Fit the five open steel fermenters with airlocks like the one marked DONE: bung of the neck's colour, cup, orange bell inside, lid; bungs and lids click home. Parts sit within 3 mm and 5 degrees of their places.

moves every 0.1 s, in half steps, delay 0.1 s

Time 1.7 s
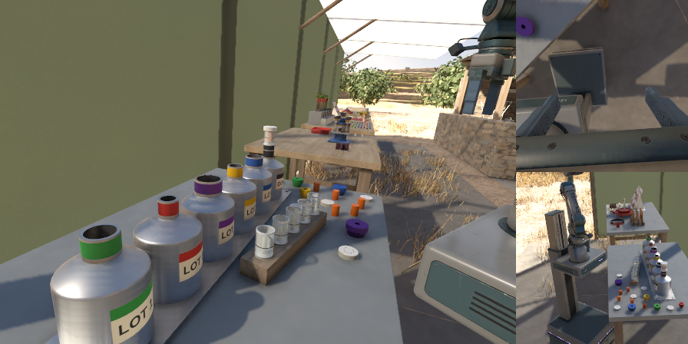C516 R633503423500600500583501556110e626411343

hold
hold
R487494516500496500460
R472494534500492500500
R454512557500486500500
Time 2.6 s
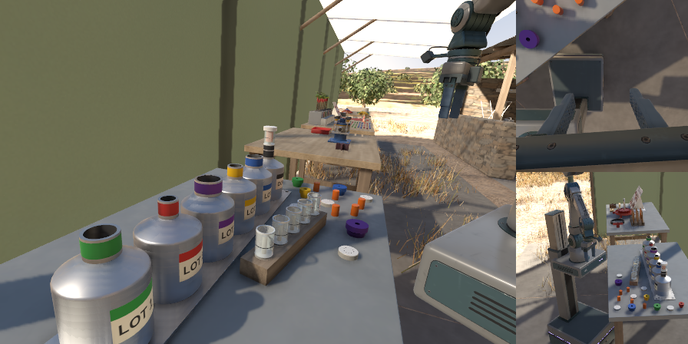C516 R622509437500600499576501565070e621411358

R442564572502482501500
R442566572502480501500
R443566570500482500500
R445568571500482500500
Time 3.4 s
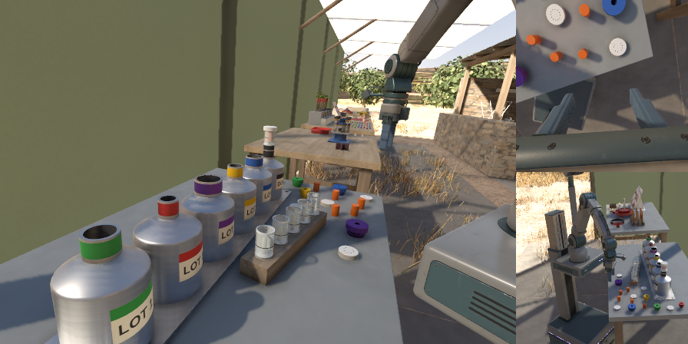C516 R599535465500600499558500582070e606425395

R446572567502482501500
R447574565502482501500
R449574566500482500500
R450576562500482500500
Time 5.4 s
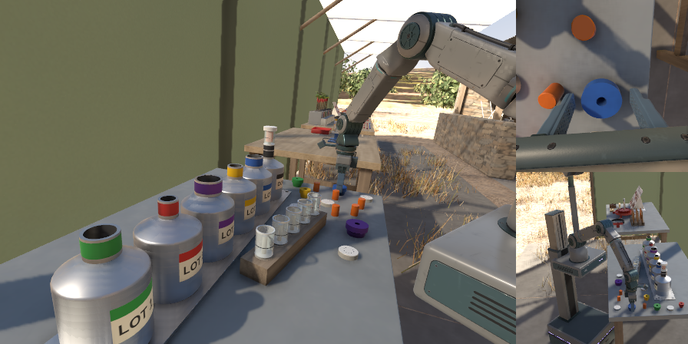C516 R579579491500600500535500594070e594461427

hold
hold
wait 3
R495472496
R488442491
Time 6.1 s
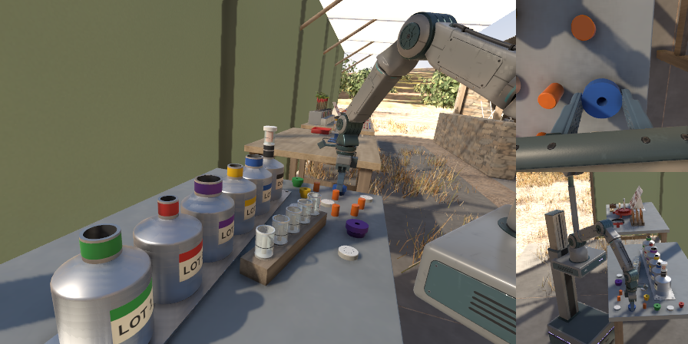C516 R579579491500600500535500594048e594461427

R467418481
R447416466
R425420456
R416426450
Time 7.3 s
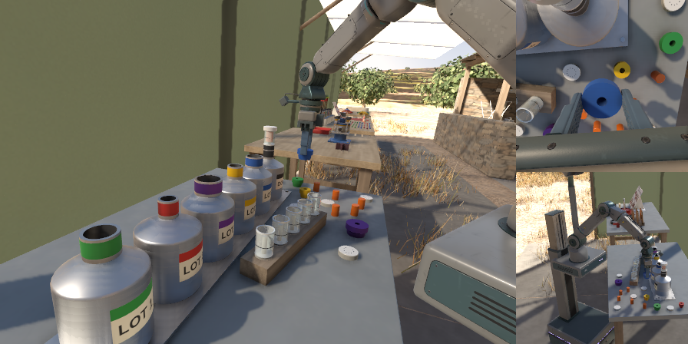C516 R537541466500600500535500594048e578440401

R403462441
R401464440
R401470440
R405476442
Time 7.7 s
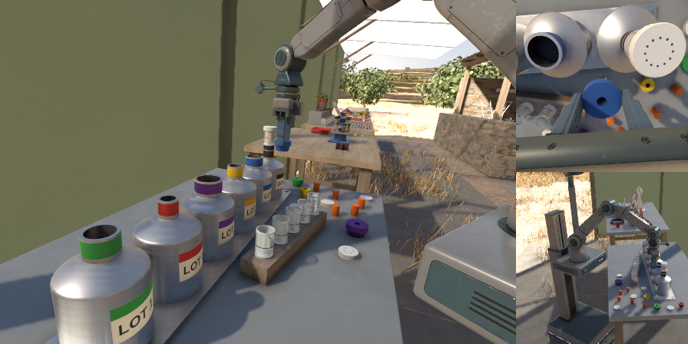C516 R517534454500600500535500594048e571440394

R420490452
R439500464
R467504481
R488502493
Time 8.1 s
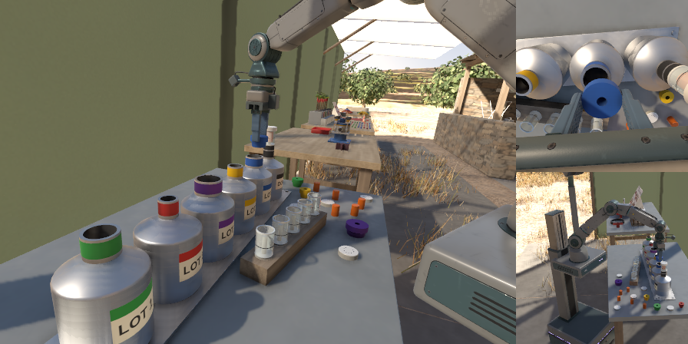C516 R501531444500600500535500594048e564443390

hold
hold
R502520501
R502542501
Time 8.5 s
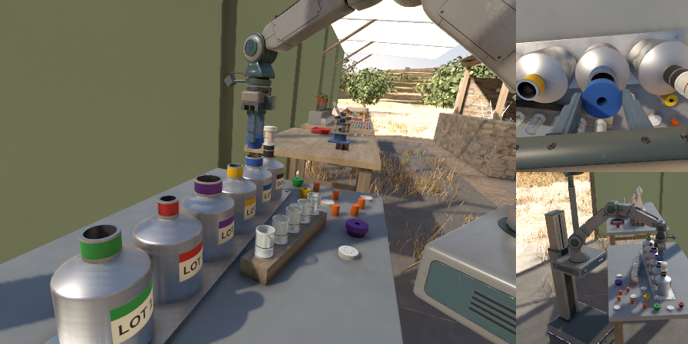C516 R499531443500600500535500594048e563444390

R502552501
R501544503
R502532501
R500528500
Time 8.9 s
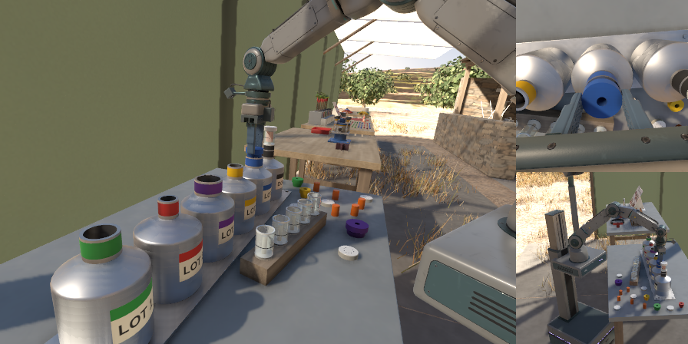C516 R499540443500600500535500594048e561446391

R500526500
R500536500
R500536500
R500536500
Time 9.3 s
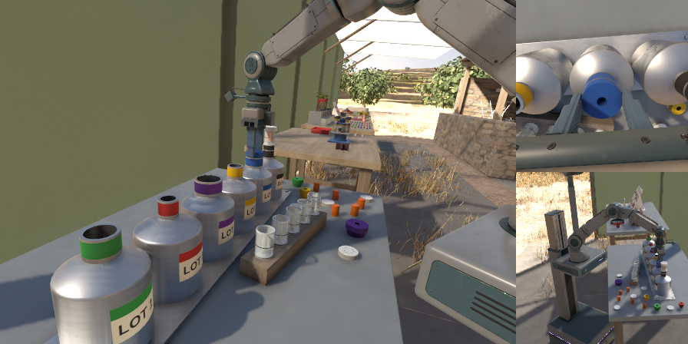C516 R499542443499600500535500594048e561447392

hold
hold
R500522500
R500508500
R501500498
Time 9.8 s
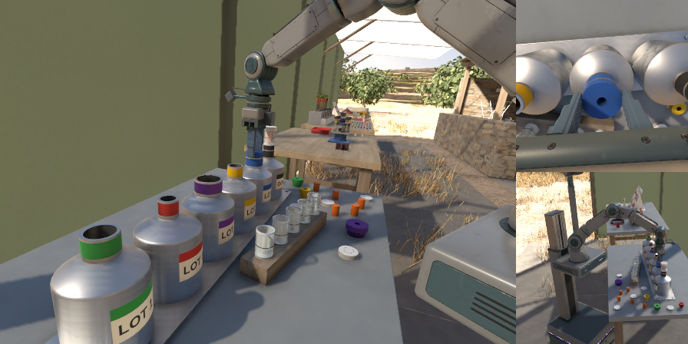C516 R499542443499600500535500594048e561447392

R501496498
hold
hold
R500496500498500499517
hold
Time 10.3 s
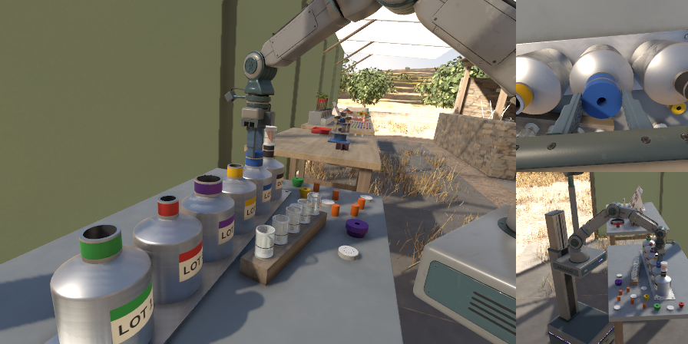C516 R499542443500600500535500594048e561447391

R502498501
hold
R503486499
R505460498
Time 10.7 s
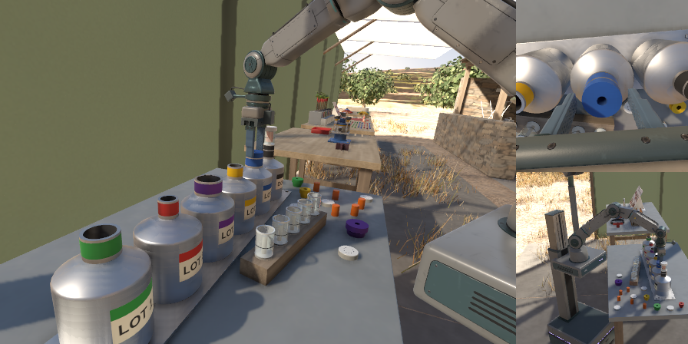C516 R499541443500600500535500594065e561447392

R524450488502494501500
R558464471502484501500
R586494456500476500500
R596516451499472497500
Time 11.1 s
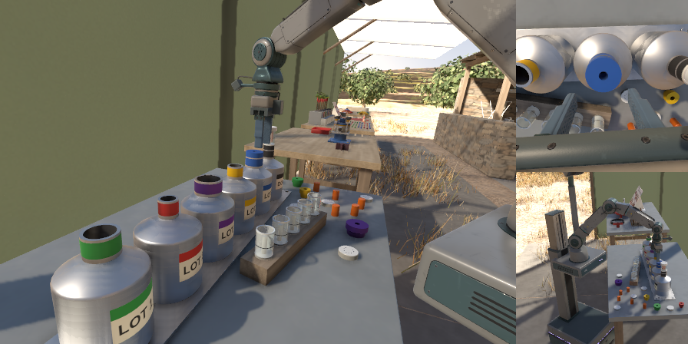C516 R507534439499600500529500596065e566440388

R596536451499472497491
R592546452500472500500e543462478
R591552454500472500500
R586556456500470500500
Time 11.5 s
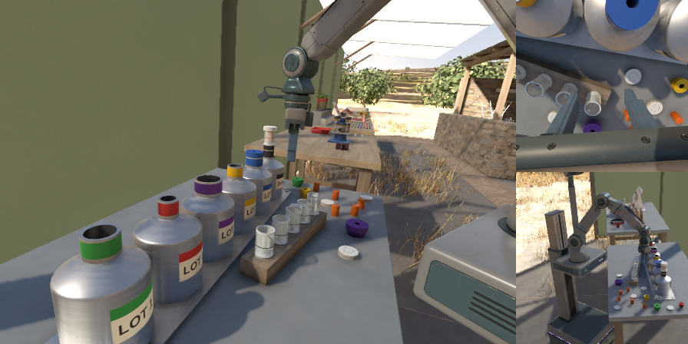C516 R526541429500600500509500600056e577429383

R572558464498474499500
R555554474498482499500
R532540484501490498500
R514520492
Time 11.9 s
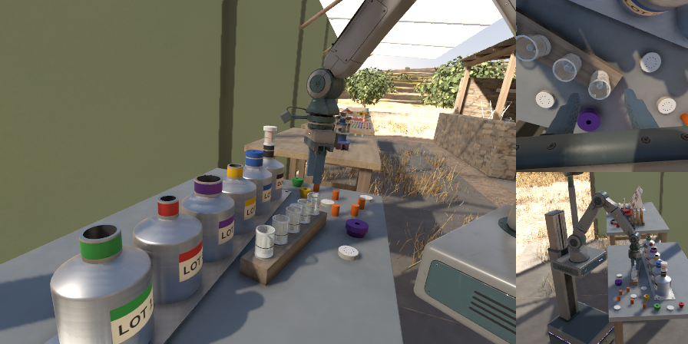C516 R540552423500600500494500600056e582427383

R503504499500498500500
hold
hold
R500520500
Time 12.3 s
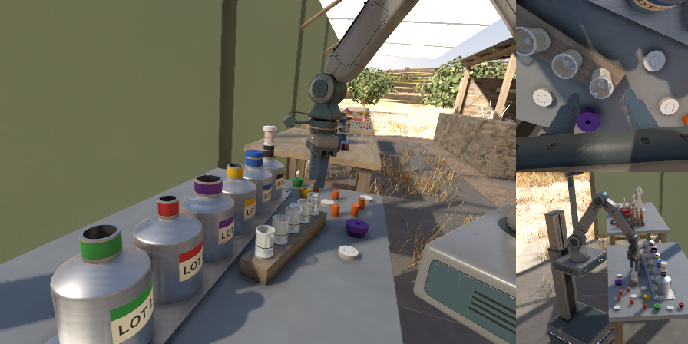C516 R540553422500600500492500600056e582427384

R501540498
R501554498
R500552500
R500544500
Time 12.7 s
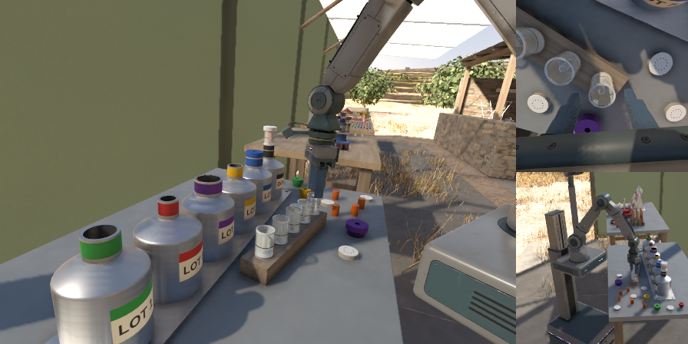C516 R540561422500600500492500600056e579430387

R499536502
R500520500
hold
hold
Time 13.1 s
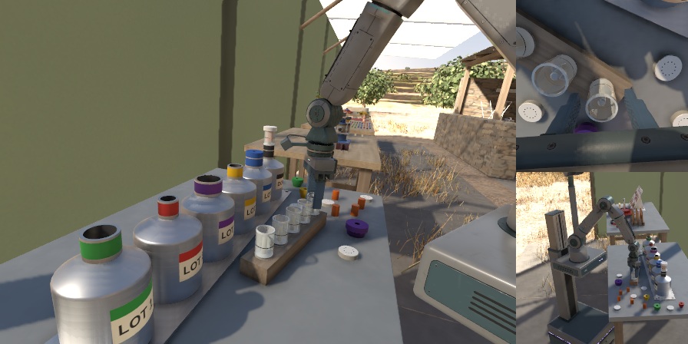C516 R540567422500600500492500600056e575434390

R500500500500500500475
hold
hold
hold
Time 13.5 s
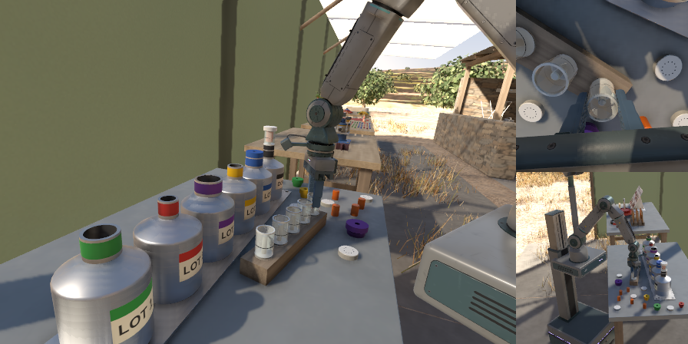C516 R540567422500600500492500600035e575434390

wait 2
R500476500
R500448500
R497418501
R492404505500504500500
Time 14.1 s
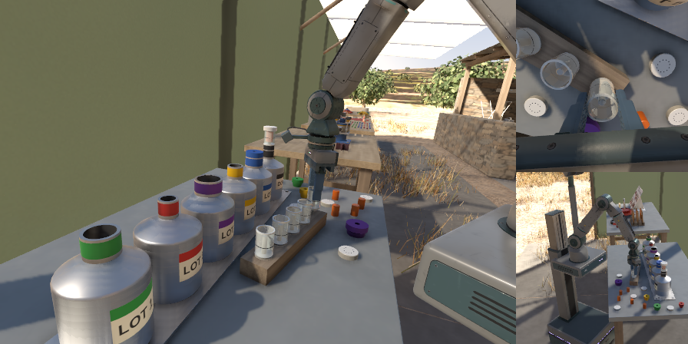C516 R540560422500600500492500600035e578432388

R473402515500510500500
R455408523500518500500
R441416531500522500500
R435420535500524500500
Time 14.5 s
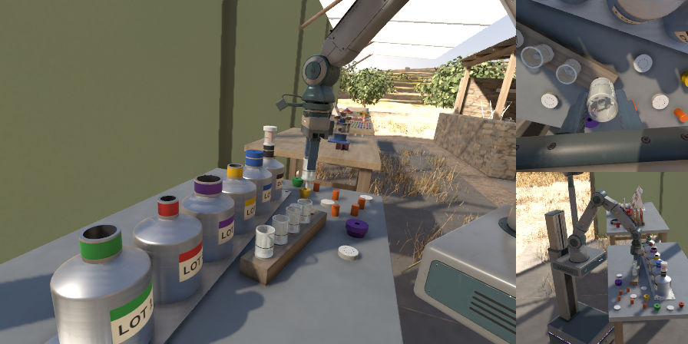C516 R534541425500600500501500600035e583425381

R431426535500524500500
R426432536500522500500
R423436539500522500500
R421442542500524500500
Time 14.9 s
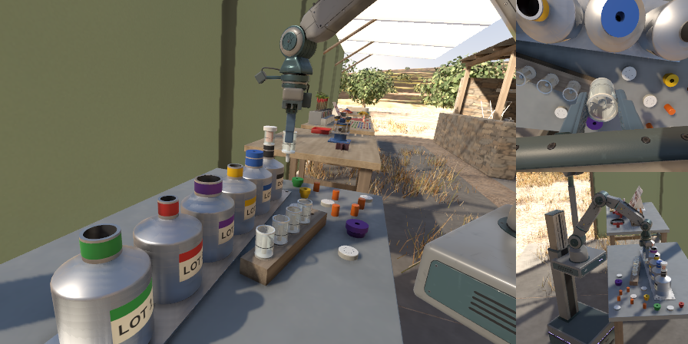C516 R520527433500600500517500599035e580427381

R419452544500524500500
R418464541500522500500
R434492532502516501500
R456516524502510501500
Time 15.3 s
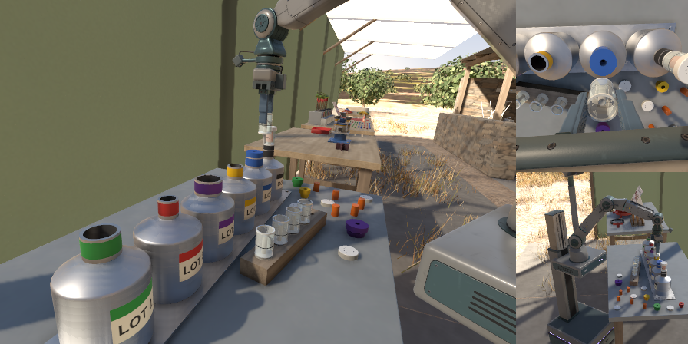C516 R503517441501600500532500595035e570436386

R480520514
hold
hold
hold
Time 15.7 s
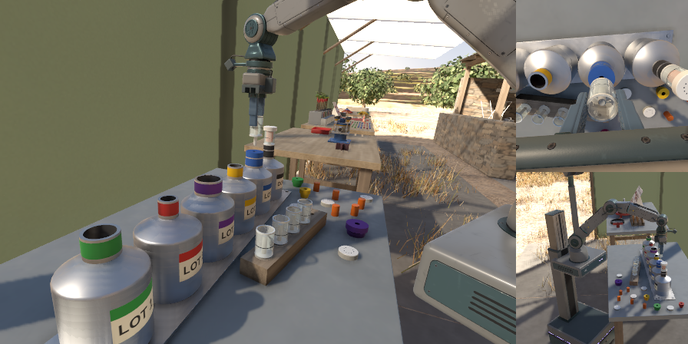C516 R499520443501600500535500594035e565441389

R500500500
R500508500
R500522500
R500534500e490508498
R500540500
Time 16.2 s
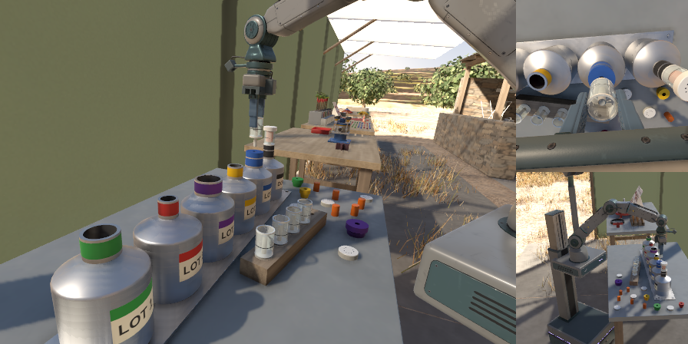C516 R499522443500600500535500594035e565441389

R498538499
R500536500
R500526500
R500514500
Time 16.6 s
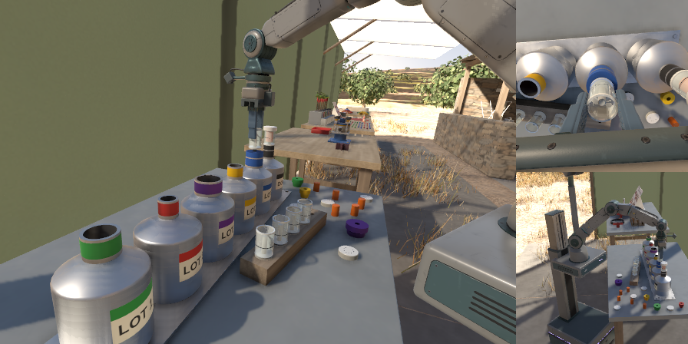C516 R499530443501600500535500594035e563444389

hold
hold
R500504500500500500516
hold
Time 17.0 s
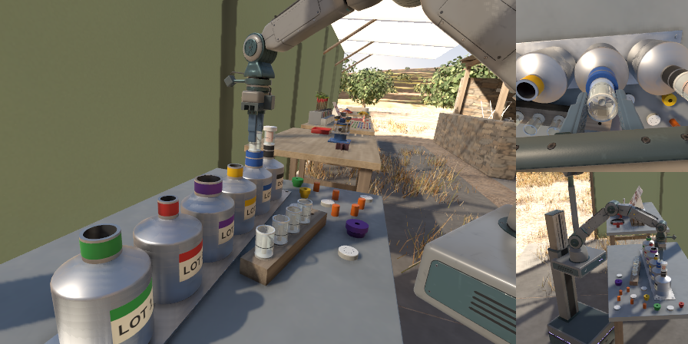C516 R499531443500600500535500594035e562444390

hold
hold
R500482500
R500456500
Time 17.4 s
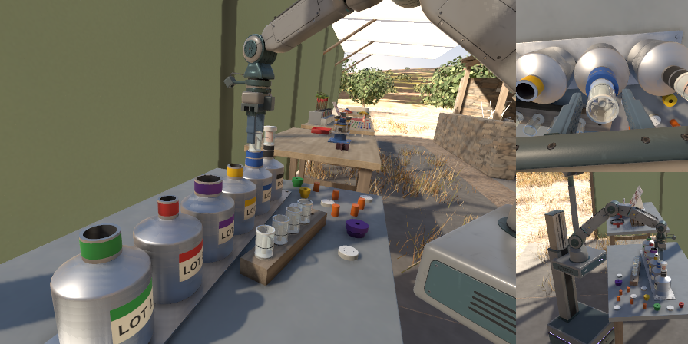C516 R499532443500600500535500594051e562444390

R518436505
R548436514
R578460526
R597496538
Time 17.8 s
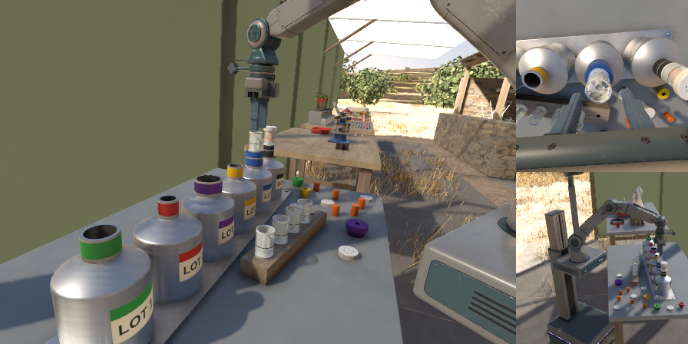C516 R503522444500600500535500594051e567439388

R602526546
R600544552
R592550555
R586556559
